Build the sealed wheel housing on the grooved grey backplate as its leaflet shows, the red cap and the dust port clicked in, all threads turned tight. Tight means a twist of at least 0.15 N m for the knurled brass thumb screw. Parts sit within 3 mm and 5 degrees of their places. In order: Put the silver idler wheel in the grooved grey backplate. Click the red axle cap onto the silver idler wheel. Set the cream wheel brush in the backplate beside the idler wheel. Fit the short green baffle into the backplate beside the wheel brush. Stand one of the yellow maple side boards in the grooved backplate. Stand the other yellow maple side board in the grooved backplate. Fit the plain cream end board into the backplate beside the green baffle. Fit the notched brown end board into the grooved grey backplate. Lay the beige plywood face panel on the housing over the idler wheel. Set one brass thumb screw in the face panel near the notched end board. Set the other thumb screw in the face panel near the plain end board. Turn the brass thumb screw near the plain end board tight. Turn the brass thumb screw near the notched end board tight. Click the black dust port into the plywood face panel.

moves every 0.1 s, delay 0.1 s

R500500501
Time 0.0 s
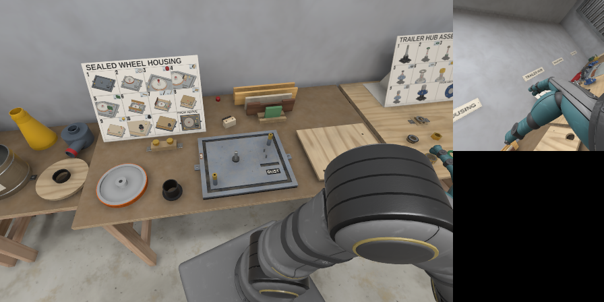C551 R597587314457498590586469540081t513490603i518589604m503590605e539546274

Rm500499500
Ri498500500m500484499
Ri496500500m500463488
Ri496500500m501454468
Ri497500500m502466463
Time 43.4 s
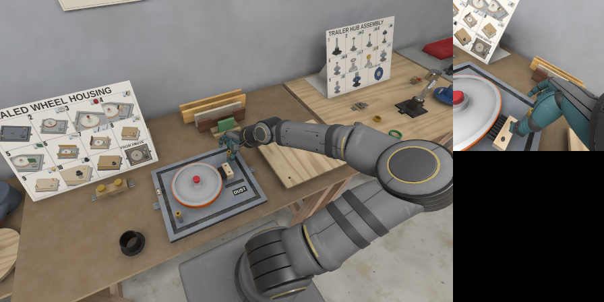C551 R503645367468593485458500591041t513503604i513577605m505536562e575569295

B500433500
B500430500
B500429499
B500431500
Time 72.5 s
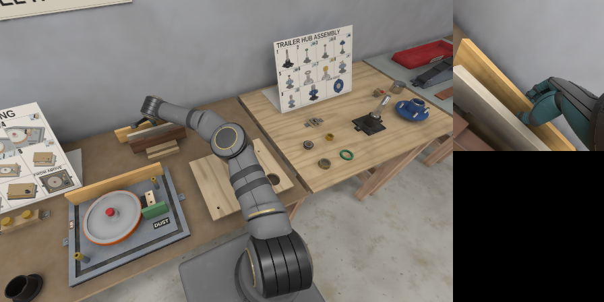C551 R430655413494599513459486590020t513523605i518554606m504556605e508601337

Rt500505500i500494500m500495500
Rt500505500m500495500
Rt500500499i499501500m500495500
Rt500499499m500495500
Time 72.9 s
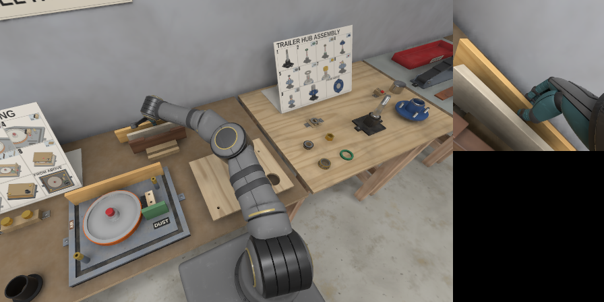C551 R430655413494599513459486590010t513527605i518549606m504550605e508600337

Rt500508498i499493498m500499499
Rt501516496i500489497m500498498
R500498500t502520493i499487495m500496497
R500488500i499487495
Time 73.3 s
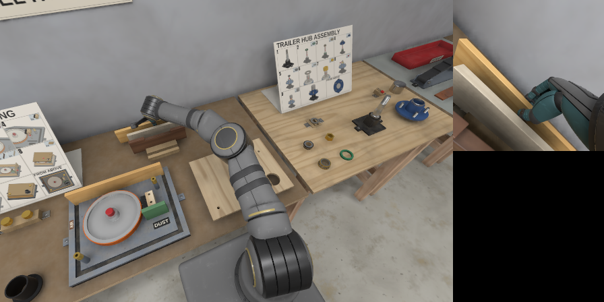C551 R430655413494599513459486590008t513528605i518548606m503549605e508601337

R500477500t502518494
R501464500t502517494
R501455498501500501500e505483498
R502446491502500501500e511475497
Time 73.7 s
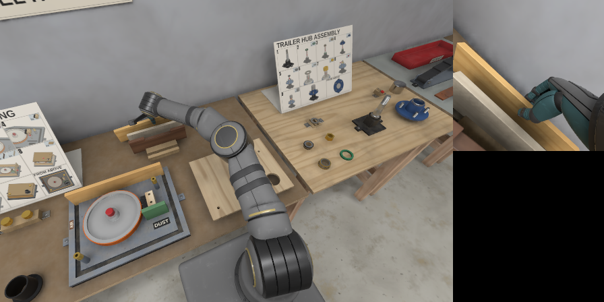C551 R430650413494599513459486590007t513529605i518548606m503549605e508598336

R504439483502500501500e518468495
R506439468503500502500e527458493
R508445455504500502500e534453489
R510460441504500502500e539452484
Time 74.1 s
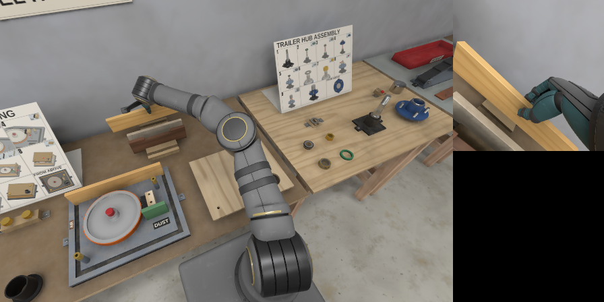C551 R431633409493599515459484590007t513529605i518548606m503549605e512589335

R513475432504500501500e538454480
R514490427503500501500
R514501425502500501500
R514509424502500501500e523467475
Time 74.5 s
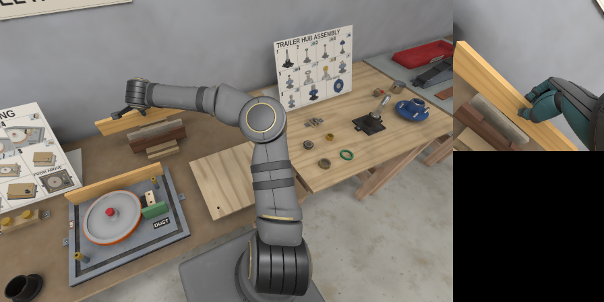C551 R434622390491598520460478589007t513529605i518548606m503549605e524575330

R514512424502500501500e518472476
R514514425502500501500
R514514425502500501500
R513514425502500501500
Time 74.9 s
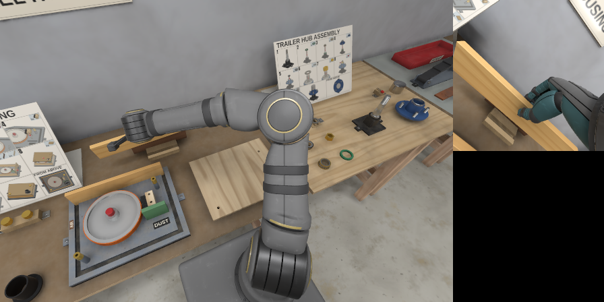C551 R438625367490597523460475588007t513529605i518548606m503549605e531565323

R513514425502500501500e501483480
R513514425502500501500
R513513425502500501500
R514513425502500501500
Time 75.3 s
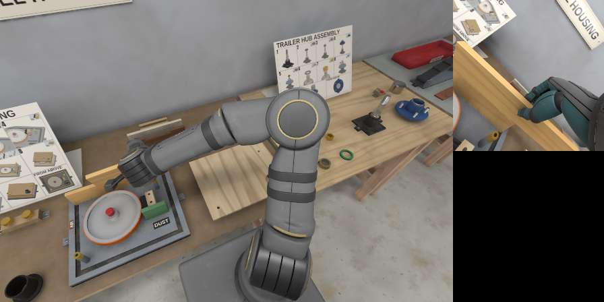C551 R442630344488596525460472587007t513529605i518548606m503549605e532559316

R514513425502500501500
R513513425502500501500
R513513426502500501500
R512514426502500501500e462490474
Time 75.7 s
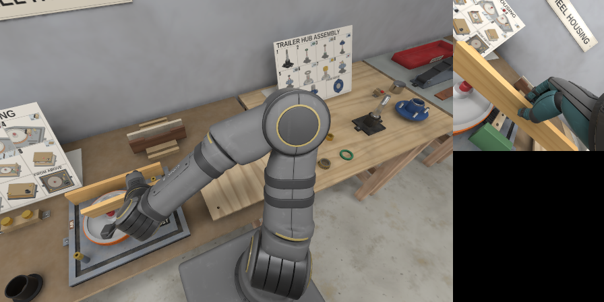C551 R446634321487595528461469587007t513529605i518548606m503549605e527555310

R511515426502500501500e457490467
R507516427502500501500e450494464
R502517430503500502500e442504469
R488520451503500502500e439515482
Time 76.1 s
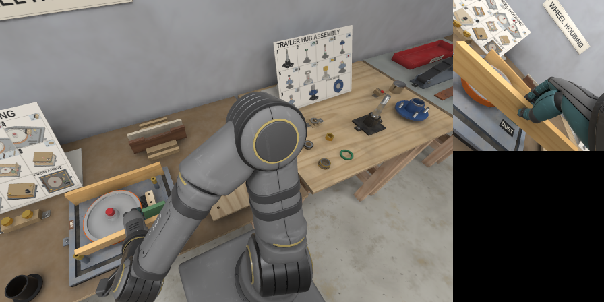C551 R449639299486594531461466586007t513529605i518548606m503549605e514552301

R473524477503500502500
R467527500503499501500
R470527511503499501500i499486494
R481520512
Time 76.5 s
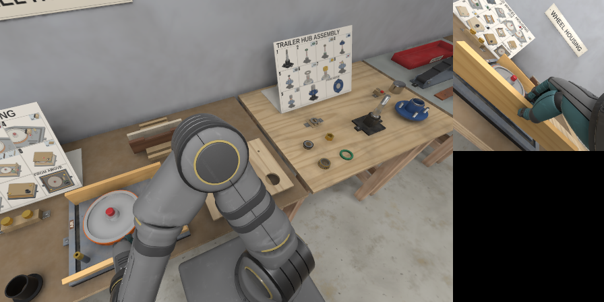C551 R444645288485593534462463585007t513529605i518548606m503549605e496557297

R490511508
hold
hold
hold
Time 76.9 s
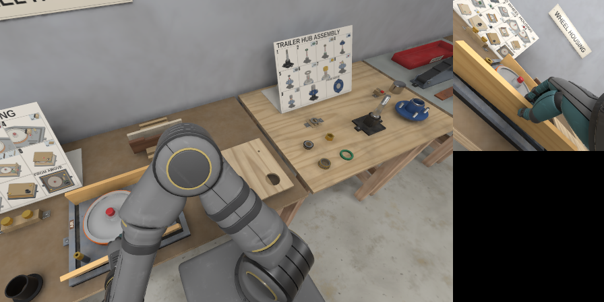C551 R439650290484592536462461584007t513529605i518548606m503549605e491562298

hold
hold
R501499503496501501500
R501499504493502502500
R501502505493502502500
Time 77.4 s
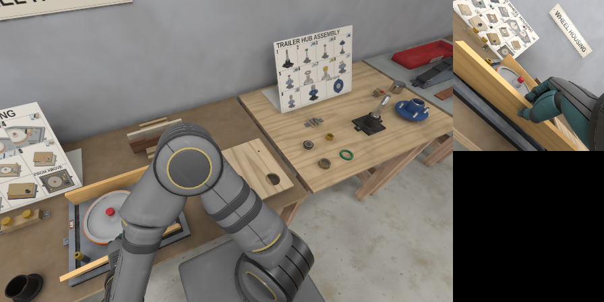C551 R439651291484592534462462584007t513529605i518548606m503549605e491562298

R501505503495502501500
R501507502
R501506501
R501504499
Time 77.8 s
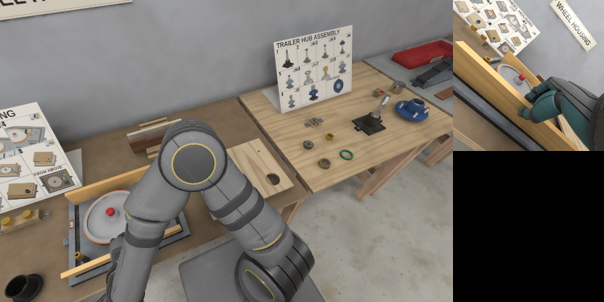C551 R439652291483594530464466587007t513529605i518548606m503549605e492561300

R502501498
R502500498497500499500
R501500500494500497500
R500501506488500494500
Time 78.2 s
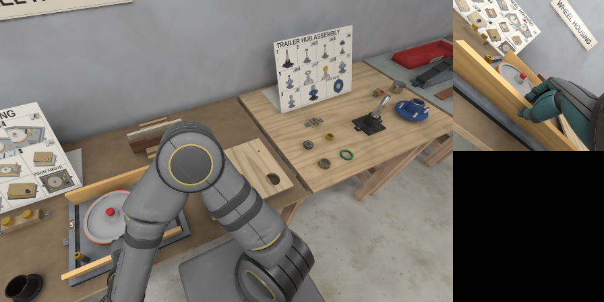C551 R439653291484594529464467587007t513529605i518548606m503549605e491562300

R498501510483500493500
R499501513483500493500e525495519
R499501511486500494500
R499503509490499496500
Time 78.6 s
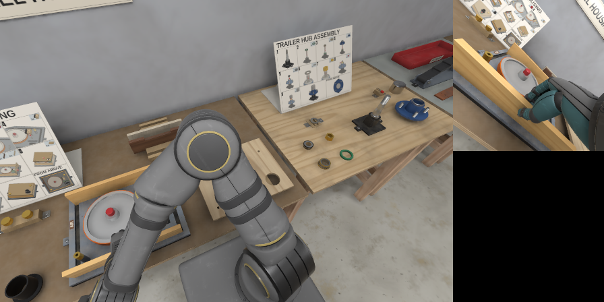C551 R439654293491599514462484591007t513529605i518547606m503549605e497560303

R498503506
R499503504496500499500
hold
hold
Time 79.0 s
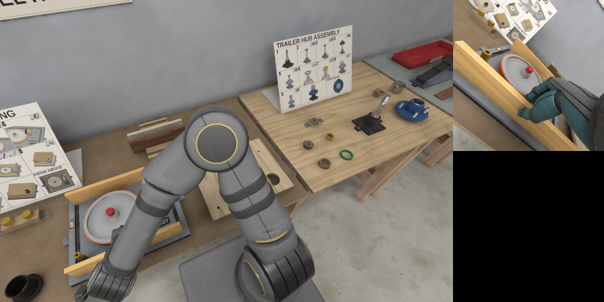C551 R438655294493600507461491592007t513529605i518547606m503549605e500560307

R501501501500500500500
R501501501
hold
Rt502513496i499489496m500497499
Rt501504499i500496499m500499500
R501500501t500499500i500501500m500501500
Rt500499500i500501500m500501500
Rt500498500i500502500m500502500
Rt500498500i500502500m500503500
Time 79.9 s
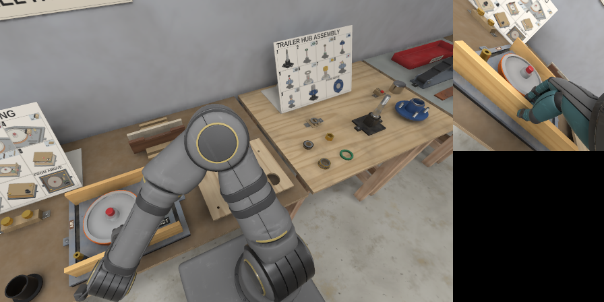C551 R438655294494600506462492592010t513527605i518549606m503550605e500560307

Rt500495500i500507500m500506500
Rt500494500i500509500m500507500
Ri500507499
hold
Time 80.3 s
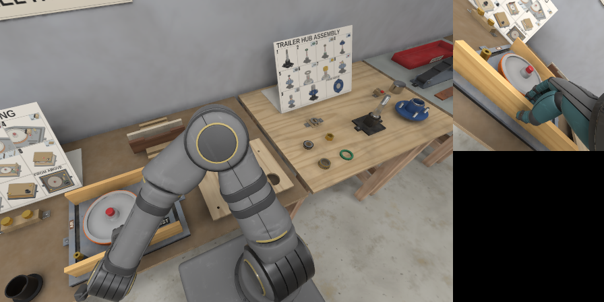C551 R438655294494600506462492592021t513522605i518555606m503556605e500560307

hold
hold
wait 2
R502486501
R505474503
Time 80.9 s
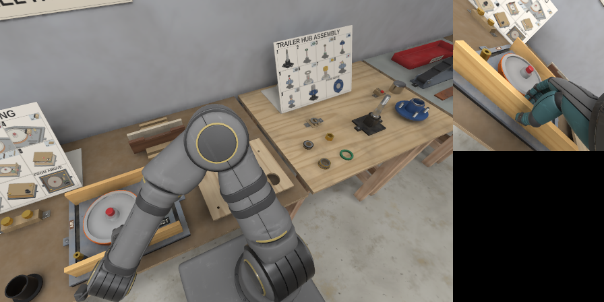C551 R438655294494600506462492592026t513520605i518559605m503558605e500560307

R515466509499500499500e540478490
R525468519e551478492
R524477537499499498500
R516486554
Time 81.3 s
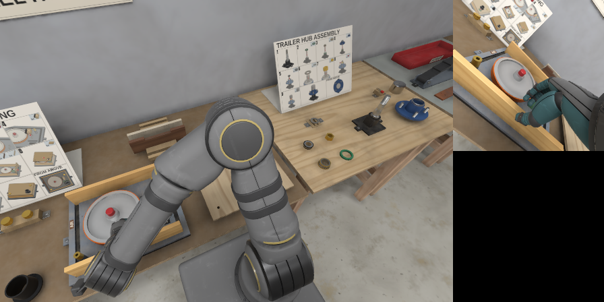C551 R441646296494600506462493592026t513520605i518559605m503558605e510555305

R506493567499499499500
R499496573499500499500
R496496575499500499500e519512522
R494496575499500499500e514514523
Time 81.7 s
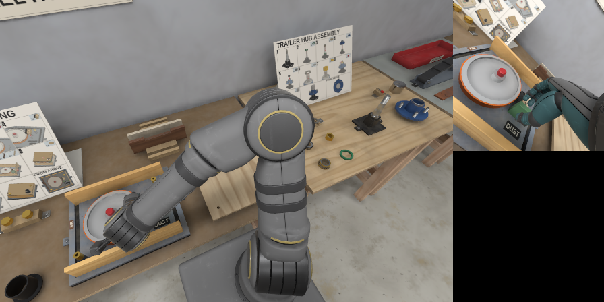C551 R445643314495600504461494592026t513520605i518559605m503558605e522554308

R493497575e510517525
R492497575499499499500e507518524
R492497575e504520525
R492497574e501522525
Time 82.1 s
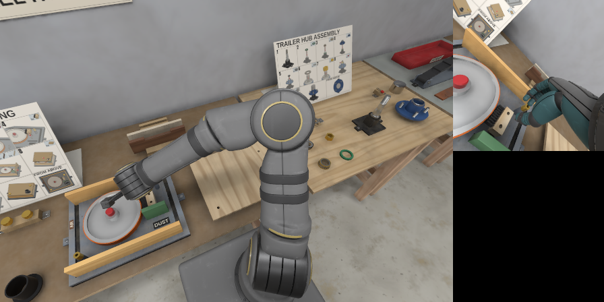C551 R442642336497600503460496592026t513520605i518559605m503558605e526559315

R493497574e499524526
R493498574500500499500
R492498574
R492498574499499499500
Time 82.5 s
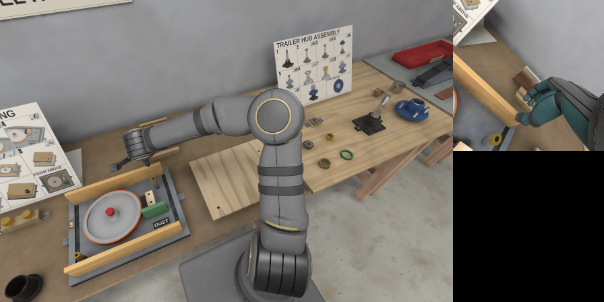C551 R439641359497600502460497591026t513520605i518559605m503558605e526566323

R491499574e485534524
R492500574e482538523
R491504573500500500500e476542521
R492509569499500499500e470544517
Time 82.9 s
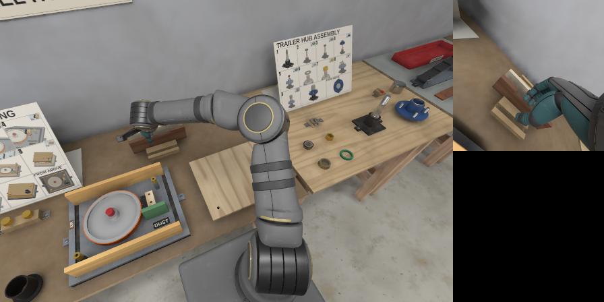C551 R437641382499600501459499591026t513520605i518559605m503558605e522576331

R493515557e470541513
R495520543
R497517525
hold
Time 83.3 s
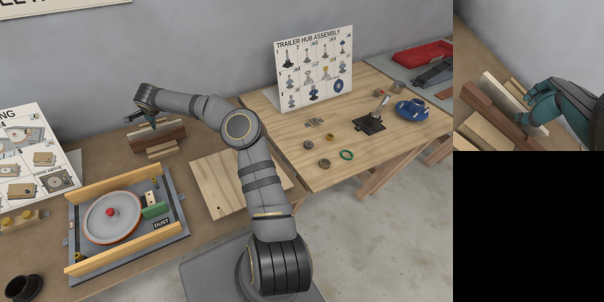C551 R435644401500600499459501591026t513520605i518559605m503558605e513589335

hold
hold
hold
hold
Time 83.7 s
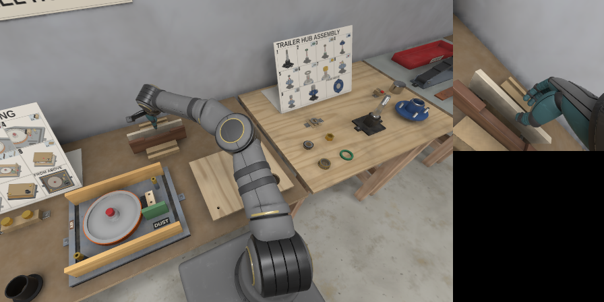C551 R434647404500600500459500591026t513520605i518559605m503558605e511592336

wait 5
R501508499
R501516499
R501523499
R500522500
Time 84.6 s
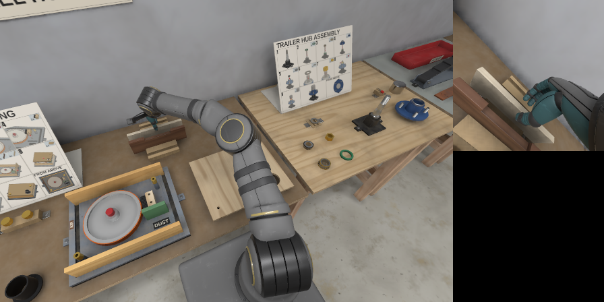C551 R434650404500600500459500591026t513520605i518559605m503558605e511592336

R500516500
hold
hold
hold
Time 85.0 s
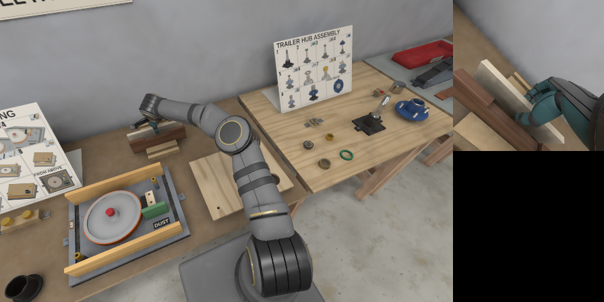C551 R434655404500600500459500591026t513520605i518559605m503558605e511594336

R501500500
hold
Rt500505499i500498500m500497500
Rt500507499i500496500m500495500
Rt500506500m500495500
Rt500504500i500496500m500495500
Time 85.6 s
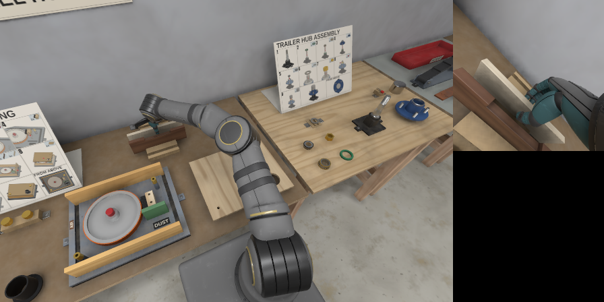C551 R434655404500600500459500591020t513524604i518557605m503556605e511594337

Rt500503500i500496500m500495500
Rt500504500i500496500m500495500
Rt500504500i500496500m500495500
Rt500499500i500496500m501500500
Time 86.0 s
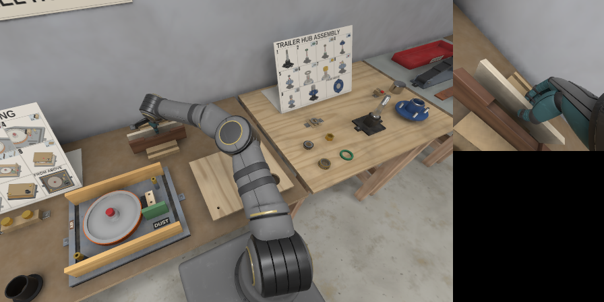C551 R434655404500600500459500591011t513528605i518552605m503550606e511594337

Ri500496500
Rm500500499
Rt501509498i500498499m500496499
Rt501516495i499495497m500494498
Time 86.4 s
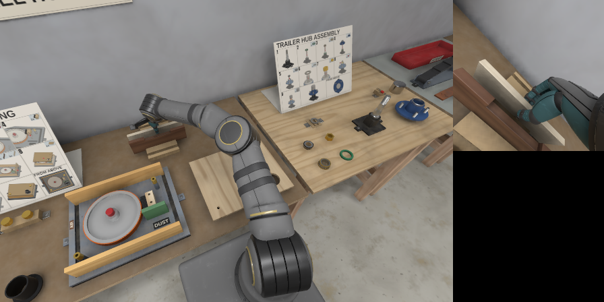C551 R434655404500600500459500591011t513526605i518549605m504550606e511594337

R500498500t502519493i499492496m500493497
R500488500t502517494i499491496
R500476500500499500500
R501464500501496500500
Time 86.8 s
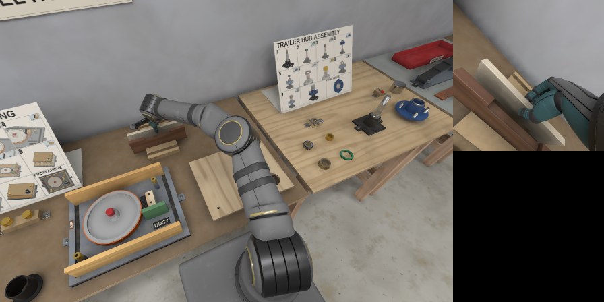C551 R434655404500600500459500591007t513529604i517549605m503549605e511594336

R501455500501491500500t501516494i500491497e508488498
R502447499502485500500e513487498
R502441496502479501500
R504440493503476501500
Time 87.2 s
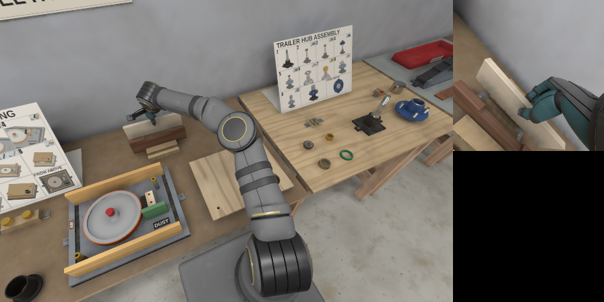C551 R434643404500600501452499588007t513530604i517549605m503549605e513590336

R505443488504474501500
R507450483504474502500
R509457478503474502500
R511465472503474502500e532493500
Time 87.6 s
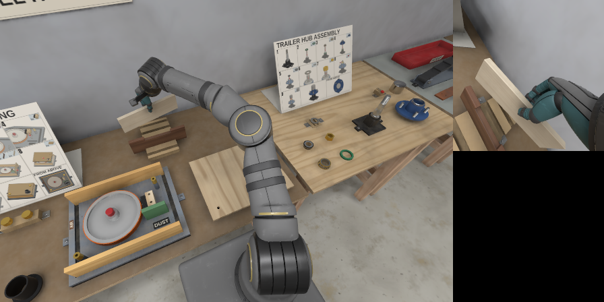C551 R435625401498600504431496572007t513530604i517549605m503549605e519585335

R513472467503474502500
R515480462503474502500
R517487457502474503500
R518495451502473503500
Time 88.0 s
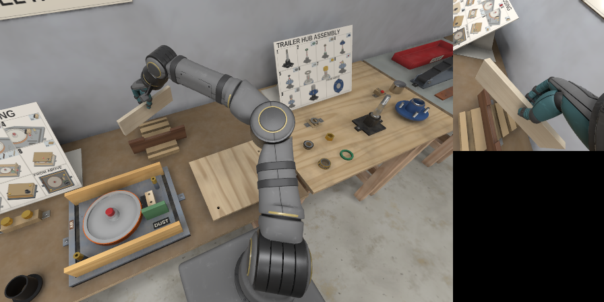C551 R438615392495600507414492550007t513530604i517549605m503549605e529583335

R520502446501473503500e545511497
R522509441501473503500t500515495m501493497e546516496
R524515438501474503500e546521495
R524518436501474503500e544524493
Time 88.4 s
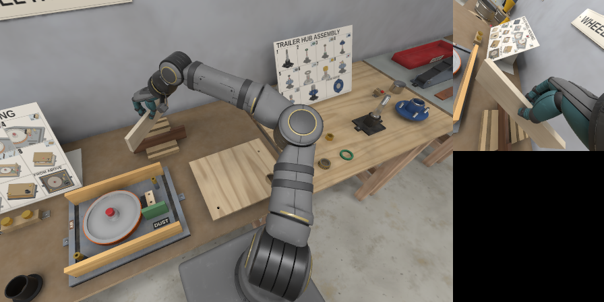C551 R444615376489599507404488524007t513530604i517549605m503549605e543585334

R525521436501474503500
R524522436500473503500
R523524438500473503500
R522526441499473503500
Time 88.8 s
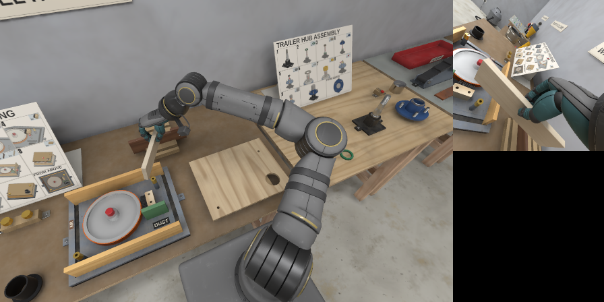C551 R451621357484599506401485496007t513529604i517549605m504549605e557592331

R520529445499474503500e522540495
R517530455499476503500e517539496
R512530466499479503500
R507522480499486502500
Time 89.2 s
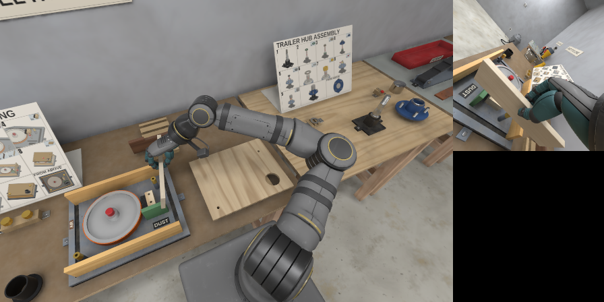C551 R458629339480598501407481469007t513529604i517549605m504549605e564603329

R503513490
hold
hold
hold
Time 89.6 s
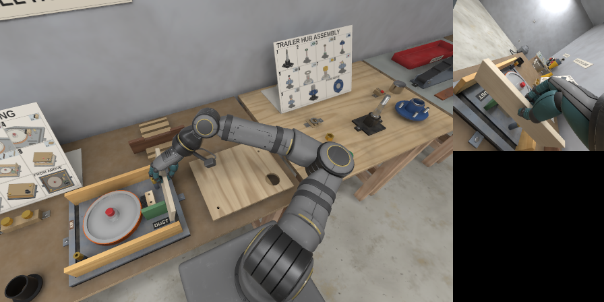C551 R459635334478598498412479458007t513529604i517549605m504549605e566609329

R500500500
Rt499515494
hold
hold
hold
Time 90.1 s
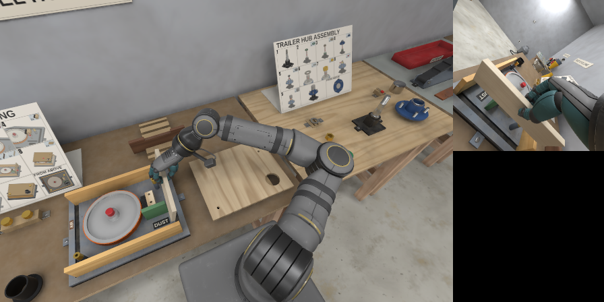C551 R459635334478598498412479458007t512529604i517549605m504549605e566609329

hold
R500500501
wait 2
R499500502500499500500
R498501502
R498504502500498501500
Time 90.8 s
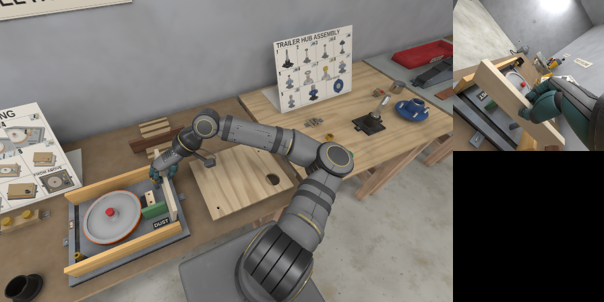C551 R459635334478598498412479458007t512529604i517549605m504549605e566609329

R499508501
R500509500
R500508500500500500500
R501506499499500499500m500492496
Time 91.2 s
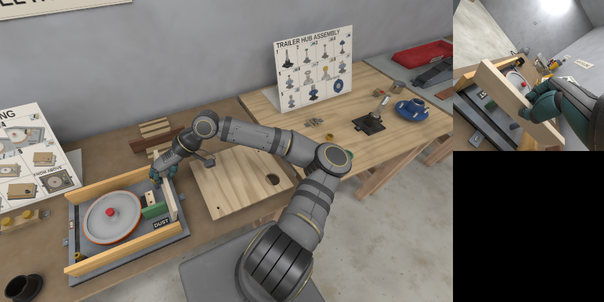C551 R459637335478597497412479457007t512529604i517549605m504549605e565610329

R501506499497500498500
R500507499495500497500
R500510501494500498500
R500515503
